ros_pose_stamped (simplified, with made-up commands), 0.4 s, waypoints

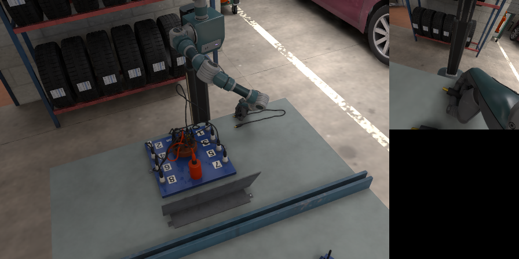R 473 -43 -25, -11 -42 -90, -97 26 0, 5, tips 18 31 106, 19 57 107, 6 44 72, -10 40 65, -21 40 58. Base. Camera 1709 -874 1283, -67 30 -68, 48 87 -9
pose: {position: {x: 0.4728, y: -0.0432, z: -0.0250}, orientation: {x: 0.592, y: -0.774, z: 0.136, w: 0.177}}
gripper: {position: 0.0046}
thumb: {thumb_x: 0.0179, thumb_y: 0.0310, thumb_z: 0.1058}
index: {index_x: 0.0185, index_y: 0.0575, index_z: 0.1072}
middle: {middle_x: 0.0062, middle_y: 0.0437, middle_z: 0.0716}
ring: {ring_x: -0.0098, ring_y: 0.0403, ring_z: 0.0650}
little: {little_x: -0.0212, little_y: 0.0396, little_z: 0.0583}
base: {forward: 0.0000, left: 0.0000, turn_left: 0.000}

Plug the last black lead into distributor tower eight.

pose: {position: {x: 0.4729, y: -0.0443, z: -0.0157}, orientation: {x: 0.592, y: -0.774, z: 0.137, w: 0.178}}
gripper: {position: 0.0000}
thumb: {thumb_x: 0.0198, thumb_y: 0.0479, thumb_z: 0.0978}
index: {index_x: 0.0222, index_y: 0.0413, index_z: 0.0980}
middle: {middle_x: 0.0062, middle_y: 0.0438, middle_z: 0.0666}
ring: {ring_x: -0.0097, ring_y: 0.0402, ring_z: 0.0610}
little: {little_x: -0.0209, little_y: 0.0396, little_z: 0.0548}
base: {forward: 0.0002, left: 0.0000, turn_left: 0.000}
